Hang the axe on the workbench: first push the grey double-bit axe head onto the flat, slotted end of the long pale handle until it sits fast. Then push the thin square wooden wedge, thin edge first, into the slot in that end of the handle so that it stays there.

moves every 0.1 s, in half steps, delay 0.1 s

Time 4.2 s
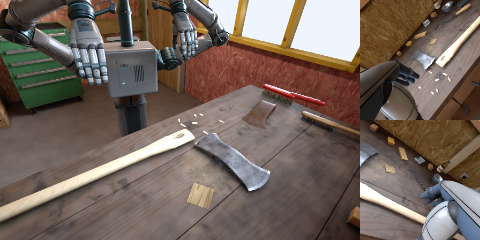C535 R448553382499600500541501409093t515490622i521603619m504605623r487605619l472601598e361536435 L503554454500600499460501591093t515510622i521397619m504395623r487394619l472398598e554552522

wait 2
Li501500500r500508502l500502501
Li502500500m501500500r500536501l501519507
Li502500500m502500500r501558485l504543503
Lr503559464l508560482
Lr504537463l509547467
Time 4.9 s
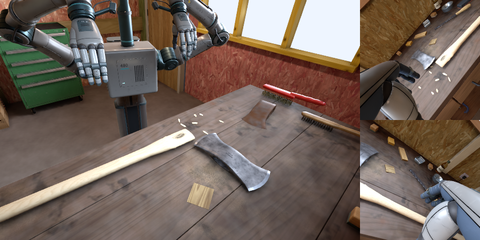C535 R448553382499600500541501409093t515490622i521603619m504605623r487605619l472601598e361536435 L503554454500600499460501591093t515510622i523397619m505395623r487431620l473420605e554552522

Lr503515473
Lr501502490l503506488
Lr500501495l501501498
Lr500501497l501501498
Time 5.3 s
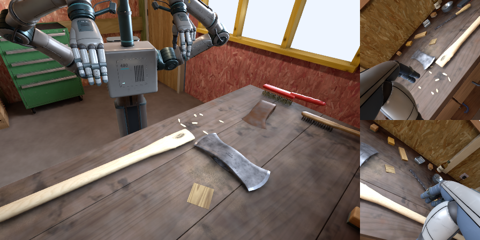C535 R448553382499600500541501409093t515490622i521603619m504605623r487605619l472601598e361536434 L503554454500600499460501591093t515510622i523397619m506395623r491468581l481467574e554552522

L501500496498498500500
L502498489496496501500
L504496483497494503500l501500499
L506494476495492505500r500500499l501500499
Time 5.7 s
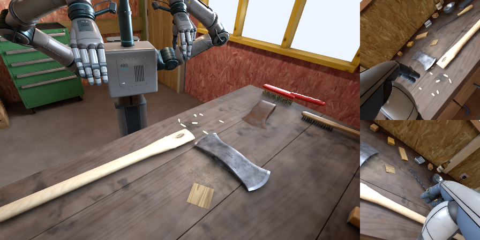C535 R448553382499600500540500409093t515490622i521603619m504605623r487605619l472601598e361536434 L504554452499600497457502590093t515510622i523397619m506395623r491469579l481468572e554552521

L506494468491490504500
L509492461487486505500e497494495
L509492454485484508500e496494493
L512490450484482510500e497494488
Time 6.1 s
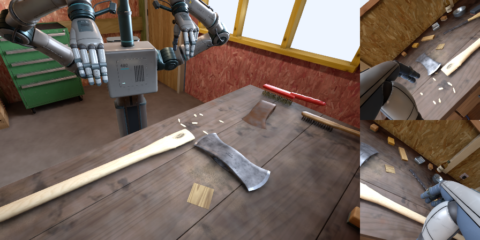C535 R448553382499600500540501409093t515490622i521603619m504605623r487605619l472601598e361536435 L505552445496599490450506586093t515510622i523397619m506395623r491469578l482468571e554551520

L515490443482480511500e499494486
L517490434480478511500e496492484
L518490430479478513500e495494481
L519488425475478514500e495494481
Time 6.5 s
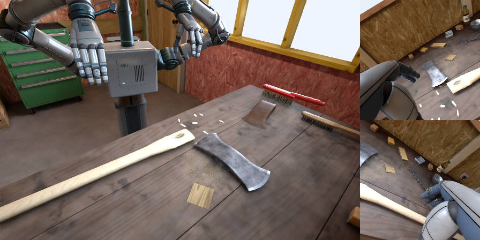C535 R448553382499600500540500409093t515490622i521603619m504605623r487605619l472601598e361536434 L508550431490597476437512576093t515510622i523397619m506395623r491469578l482468571e553549517

L522488421473476515500e495492479
L523488418471476515500e494492477
L522488414469476518500e494494475
L524488412468476520500e493494473
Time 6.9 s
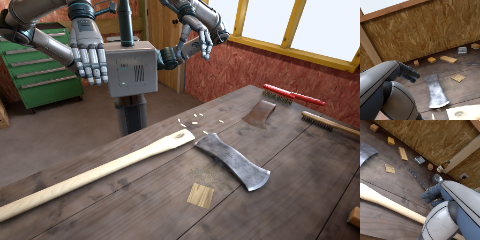C535 R448553382499600500541500409093t515490622i521603619m504605623r487605619l472601598e361536435 L513546413485588456423518561093t515510622i523397619m506395623r491469578l482468571e552548512

L525490409466478521500e493494473
L525494409464480519500e493496473
L525494409464482521500e491496471
L524496412463484524500e490496469
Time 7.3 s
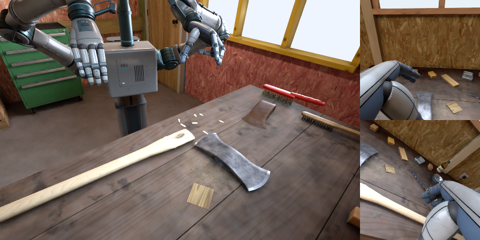C535 R448553382499600500540500409093t515490622i521603619m504605623r487605619l472601598e361536435 L518544392482572433412518543093t515510622i523397619m506395623r491469578l482468571e550546505

L522500412463488524500e490498469
L518502415463492524500e490498467
L515508418463494526500e488500466
L512512421465498527500e488500466
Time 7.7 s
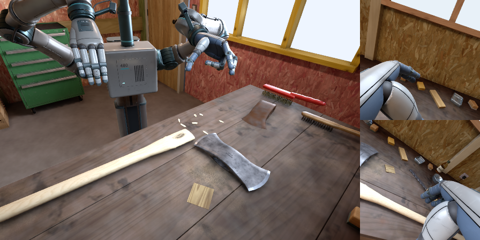C535 R448553382499600500540500409093t515490622i521603619m504605623r487605619l472601598e361536435 L522542373477547415406512532093t515510622i523397619m506395623r491469578l482468571e548545498

L507518426470504528500e488502466
L503524429470508530500e487502464
L498532435474512529500e485504465
L494538440480516529500e483504465
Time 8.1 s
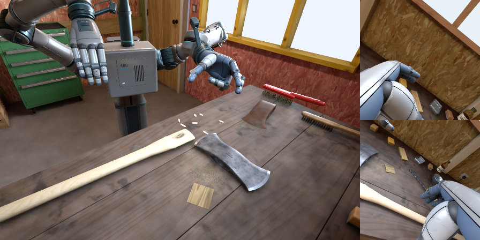C535 R448553382499600500541500409093t515490622i521603619m504605623r487605619l472601598e361536435 L523546357466521408406499534093t515510622i523397619m506395623r491469578l482468571e545546491

L489546445487518530500e483506465
L484552450491520531500e483506463
L479560456497522532500e481506464
L474566463503524530500e477504464
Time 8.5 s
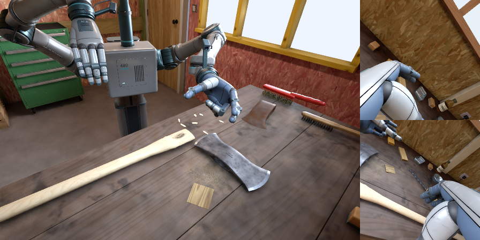C535 R448553382499600500541500409093t515490622i521603619m504605623r487605619l472601598e361536435 L519557344449502414416480550093t515510622i523397619m506395623r491469578l482468571e540547481

L470570468511526528500e473502465
L467568475519524526500e472500468
L465568482525522525500e468498469
L462568489528520522500e463494468
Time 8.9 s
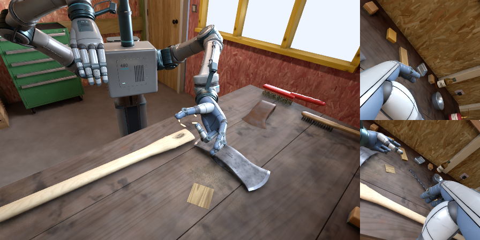C535 R448553381499600500540501409093t515490622i521603619m504605623r487605619l472601598e361536435 L513570339435500424430461560093t515510622i523397619m506395623r491469578l482468571e535548475

L461566493533516517500e459492469
L465562498538512511500e456490470
L469556501541506508500e450488473
L475550506544502504500e446486474
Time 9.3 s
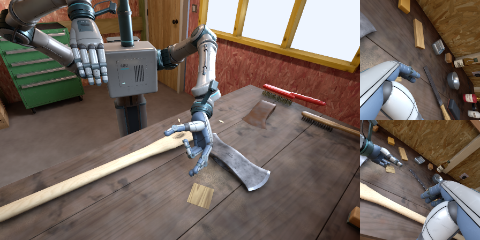C535 R448553381499600500540501409093t515490622i521603619m504605623r487605619l472601598e361536435 L505584338427510433442439554093t515510622i523397619m506395623r491469578l482468571e527546468

L483546508543496498500e447488476
L493540512544490493500e445488478
L501534514543484490500e446490480
L512528516539480484500e446494482
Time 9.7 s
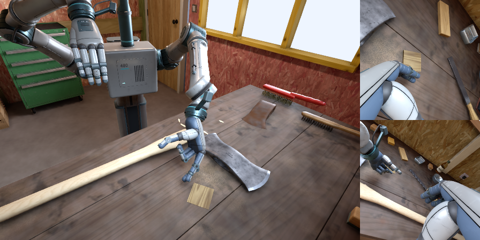C535 R448553382499600500541501409093t515490622i521603619m504605623r487605619l472601598e361536435 L502594340430533436439427529093t515510622i523397619m506395623r491469578l482468571e516544463

L525524519536474481500e447496484
L536518520534470477500e451500485
L545514524530468472500e455504484
L554510528529466468500e457508484
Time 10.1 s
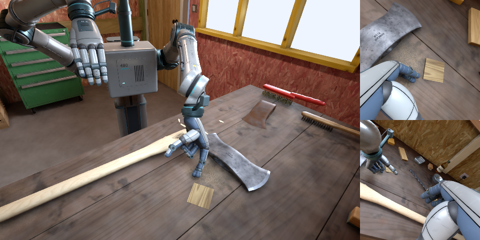C535 R448553382499600500540501409093t515490622i521603619m504605623r487605619l472601598e361536434 L511600345455562436424436492093t515510622i523397619m506397623r491469578l482468571e503543459

L559506529527466467500e463514484
L561500530523466466500m500498500e469516483
L561496530521468466500
L561494532519472467500
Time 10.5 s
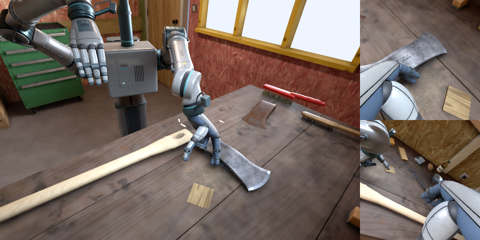C535 R448553381499600500540501409093t515490622i521603619m504605623r487605619l472601598e361536434 L523600350484578439417456466093t515510622i523397619m506401624r491469578l482468571e497545457

L559496533517474469500m500490498
L555492532516476471500i501496499m500489498
L546490528514480474500m500488497
L537488524511484477500m500487497
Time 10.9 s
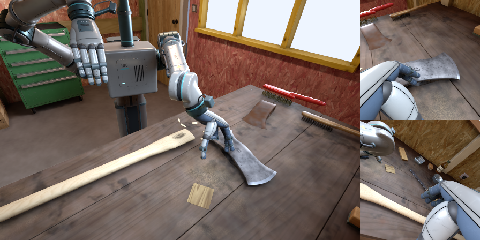C535 R448553382499600500541501409093t515490622i521603619m504605623r487605619l472601598e361536435 L535597357513585449418480446093t515510622i524396619m506399624r491469578l482468571e493550453

L527488518507488480500m500498499
L520488516506490482500m500503501
L515490513507490486500
L513492509506492490500
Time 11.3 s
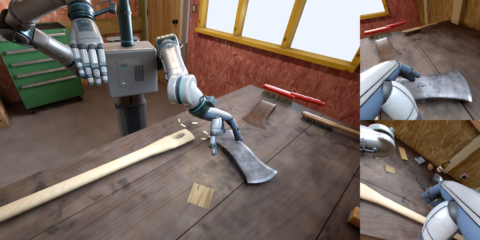C535 R448553382499600500540501409093t515490622i521603619m504605623r487605619l472601598e361536435 L541595362530584456422495438093t515510622i524396619m506393622r491469578l482468571e491552452

L508496506502496493500m500501500
L503498503501498496500
hold
hold
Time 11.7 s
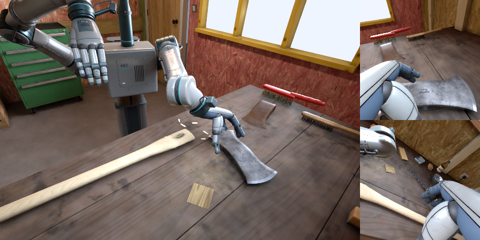C535 R448553382499600500541501409093t515490622i521603619m504605623r487605619l472601598e361536435 L543593363535584459424500435093t515510622i524396619m506395623r491469578l482468571e491554451

hold
hold
hold
hold
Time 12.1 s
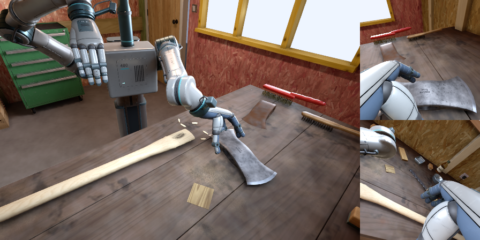C535 R448553382499600500541501409093t515490622i521603619m504605623r487605619l472601598e361536435 L543594363535584459424500435093t515510622i524396619m506395623r491469578l482468571e491554451

hold
R509512494500498500500t500509500i500492503m500491500r500491500l500493503
R519528485500494500500t500512500i500489503m500488500r500488500l500492504
R533552474500490500500t500511500i500489503m500488500r500489500
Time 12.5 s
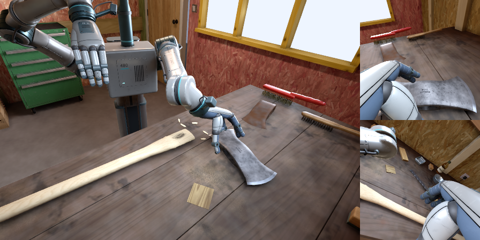C535 R449555381499600500542501409089t515495622i521599620m504600623r488600620l472598600e361536434 L542593363535584458424500435093t515510622i524396619m506395623r491469578l482468571e491554451

R545568464500488500500t500504501i500498501m500499500l500496502
R552580459500486500500t501518500i500491502m500495500e527528460
R556586458500486498500t500506500i500497501m500498500e529532458
R554590458500486498500t501519498i499490501m500492500e529532460
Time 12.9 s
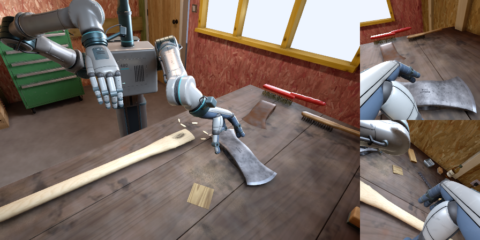C535 R459570373499600501550501413065t515510623i521589623m504592623r488592620l472592603e366540428 L543594363535584459424500435093t515510622i524396619m506395623r491469578l482468571e491554451

R550592461498486499500t500492499i500503499m500500499e530532464
R543590465498488499500m500501500e527534467
R536586471500490498500m500503500e524534472
R528564479500492498500i500502500e518526479
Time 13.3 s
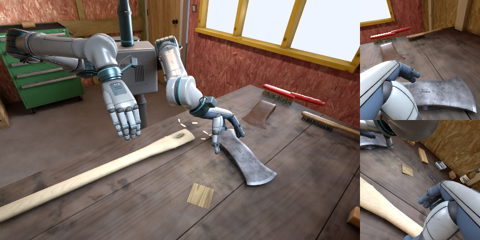C535 R469590365500600500558501419069t515507622i521590622m504590623r488592620l472592603e373547420 L543594363535584458424500435093t515510622i524396619m506395623r491469578l482468571e491554451

R518542487
R507520494498498500500
hold
hold
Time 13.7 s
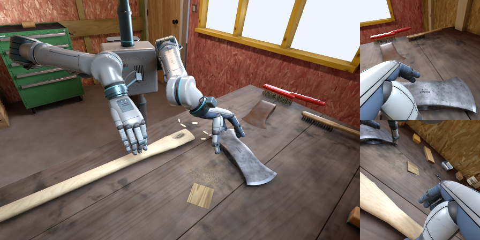C535 R472598363500600500561500421072t515504622i521591622m504591623r488592620l472592603e376551416 L543594363535584458424500435093t515510622i524396619m506395623r491469578l482468571e491554451

hold
L506502501502506501500
L515502503507512504500
L524504504510518508500
L530506505513524511500e532480513
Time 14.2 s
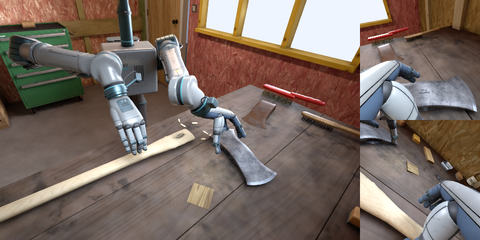C535 R472598363500600500561500421072t515504622i521591622m504591623r488592620l472592603e376551416 L544594363532585459421501439093t515510622i524396619m506395623r491469578l482468571e491553452

R502500500 L534506504515528511500e538480513
L534506504515528511500
L527504502512522507500
L517504502507514504500
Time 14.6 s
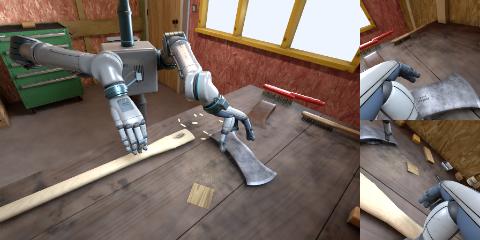C535 R472598363500600500561500421072t515504622i521591622m504591623r488592620l472592603e376551416 L551596364518592464411500455093t515510622i524396619m506395623r491469578l482468571e499549454

L506502501505506503500
hold
L500500500500500500500
hold
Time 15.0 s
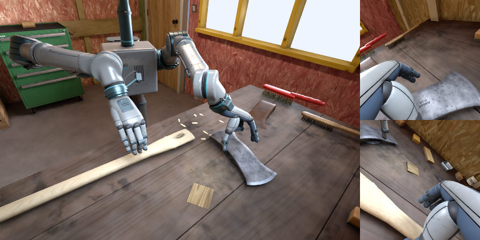C535 R472598363500600500561500421072t515504622i521591622m504591623r488592620l472592603e376551416 L553596365514594468408500461093t515510622i524396619m506395623r491469578l482468571e501549455

hold
R506518507500500498500 L500518502t500499500i500501500m500501500
R509540512 L499534504t500493501i499504501m500504500r500500498l501500499
R506554509 L499542502t500499500i500501500m500501500r500500499l501500500
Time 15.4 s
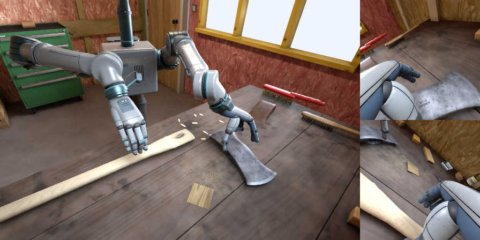C535 R473599363500600500561499421072t515504622i521591622m504591623r488592620l472592603e376551416 L553597365514593467408500461093t515510622i524396619m506395623r491469578l482468571e501549455

R505552503 L500540500t500492501i500503501m500505501r500501498l501500499
R502542500e500518492 L500532500t500502499i500499500m500499500r500500501l500499500
R500528500 L499520502m500499500
R498518500 L498512500i500499500r500500501
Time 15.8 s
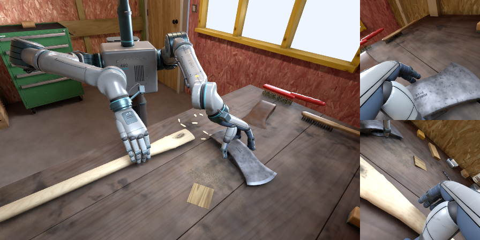C535 R474610365500600500561500421072t515504622i521591622m504591623r488592620l472592603e376554415 L553606365514593467408500461090t515504623i524399620m506399623r492469577l482468570e500550454

R500512502 L500506500t500502500
hold
L500502500
hold
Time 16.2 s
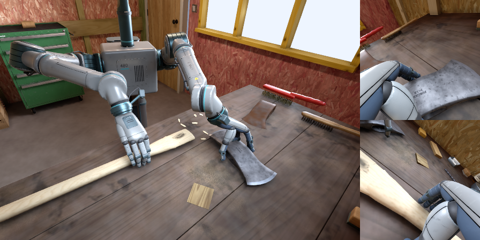C535 R474613365501600500561499421072t515504622i521591622m504591623r488592620l472592603e376555414 L553607365514593467408500461093t515508622i524398620m506397623r492469578l482467570e500551454

hold
R500502500 L500502500
R500504500 L500504500
R500506500 L500506500
L500506500
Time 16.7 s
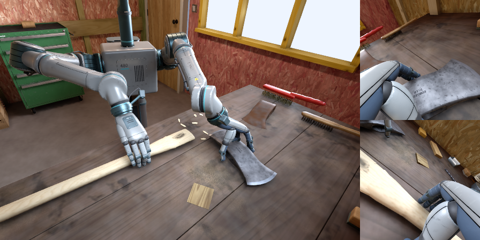C535 R474613365501600500561499421072t515504622i521591622m504591623r488592620l472592603e376555414 L553608365514593467408500461093t515508622i524398620m506397623r492469578l482467570e500551454

hold
R500502498
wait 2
Li499501500
Rt499501500
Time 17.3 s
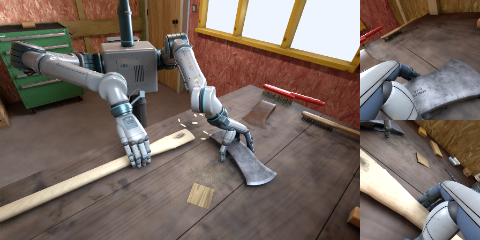C535 R474613365501600500561499421072t516504622i521591622m504591623r488592620l472592603e376555414 L553608365514593467408500461093t515508622i524397619m506397623r492469578l482467570e500551454

R500498500t499504500i500492500m500495500r500497500l500499501 L500498500t500495500i500499500m500505500
R500492500 L500490500
R500490500t500504500i500493500m500495500r500497500l501498501 L500488498498500500500t500495500m500505500
R500492500t500503500i500492500m500495500r500497500l501496501 Lt500495500m500505500
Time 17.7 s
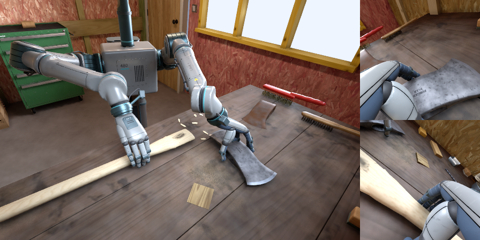C535 R474613365500600500561500421065t515507622i521584623m504587623r488590620l472591604e376555415 L553608365514593467408500461090t515504622i524397619m506401623r492469578l482467570e500550454

Ri500497500m500495500r500497500l500496501 L500498500t500495500m500505500
Rt500503500m500495500r500497500 Lt500495500m500505500
Rt500503500m500495500r500496500l500501500 Lt500496500m500501500
Rt500503500m500495500 L500498500t500496500m500499500
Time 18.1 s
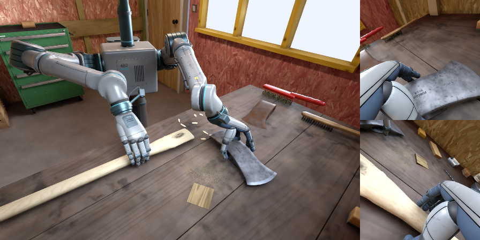C535 R474612365501600500561499421056t515510622i521581623m504582623r488587620l472587605e376555415 L553607365514593467408500461082t515499622i524397619m506406623r492469578l482467570e500550454

Rt500503500m500495500r500496500l500501500
Rt500503500m500499500r500496500l500497501 Lt500497500
Rt500503500r500496500l500496501
Rt500503500r500495500l500496501
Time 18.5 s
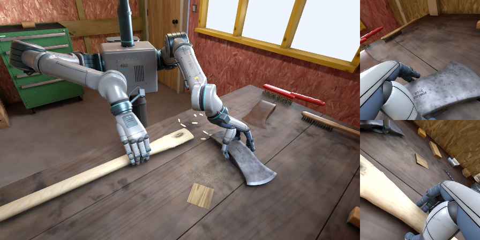C535 R474612365501600500561499421050t515514622i521581623m504578623r488581620l472587605e376555415 L553607365514593467408500461079t515495622i524397619m506405623r492469578l482467570e500550454

Rt500503500r500495500l500497501 Li500502500m500502500r500500499l501500500
Rr500494500l500499500 Lt500486499i500508502m500509500r500501497l501501498
Rt500498500r500494500l500499500 Lt500499500i500503501m500505500r500500499l500500501
Rt500507499i500493500m500496499r500497499l500491502 Lt500501500i500503501m500499500l500500501
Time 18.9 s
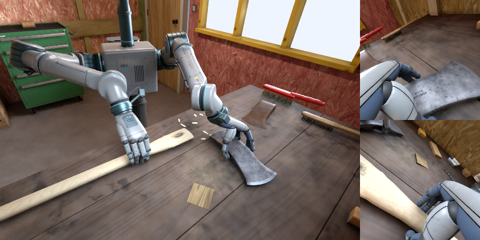C535 R474612365501600500561499421047t515517622i521581623m504578623r488576620l472583606e376555415 L553606365514593467408500461072t515491622i524400620m506406623r492469578l482468570e500550454

Rt502522494i500485499m500492498r500495499 L498496500t500508500i500512502
Rt503535487i499478497m500488497r500494499 L498492500i500501500
Rt504535486i499478496m500489497r500494499 L498482500500504500500t500491500i500502501m500509500
Rt504536485i499476495m500487497r500493499l500496500 L492468500500512500500t501473496i499509502m500518499r500501496l501501497
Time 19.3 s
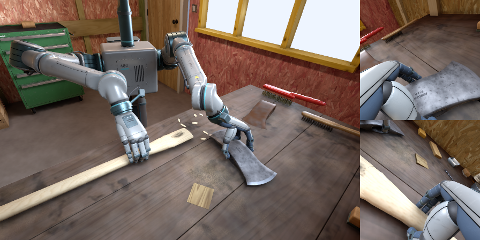C535 R474612365501600500561499421038t515522621i521576623m504575622r488572619l472575608e376555415 L553606365514593467408500461074t515495622i524404621m506406623r492469578l482468570e500550454

R496500499t504536485i500475495m501486497l500496500 L486462503500522500500t503459490i499518503m499526497l502501496
R490502494 L481458505500532498500t503460488i499519502m500530495r500501496
R479502489500500500500t504537484r501493498 L475472508500536500500t502469489i499514501r500501496l502500496
R468502479 L473486509498538500500t501488495i499511499m500513496r500501496l501501496
